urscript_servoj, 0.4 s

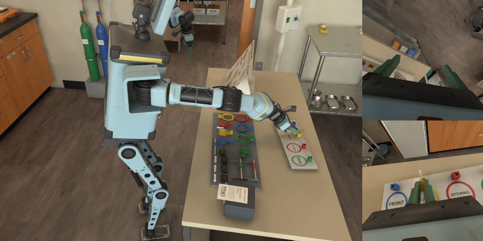R joints 100 20 -127 54 49 -34 -92, 745 -270 51, 75 -16 -65, -20 -98 0, 12. L joints 138 79 -113 130 91 -102 52, 336 401 245, 8 22 -97, -6 97 21, 110. Torso joints 497. Base. Camera -44 -1281 992, 16 78 -60, 98 -20 -1
servoj([1.7414, 0.3455, -2.2162, 0.9453, 0.8568, -0.5894, -1.6106]) # right
rq_move(228) # right
servoj([2.4111, 1.3751, -1.9702, 2.2714, 1.5894, -1.7756, 0.9018]) # left
rq_move(0) # left
set_torso([0.497])
set_base([0.000, 0.000, 0.0000])

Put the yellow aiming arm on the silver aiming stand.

servoj([1.7634, 0.3859, -2.1395, 0.9979, 0.8540, -0.6431, -1.6654]) # right
rq_move(255) # right
servoj([2.4135, 1.3764, -1.9684, 2.2723, 1.5904, -1.7775, 0.9015]) # left
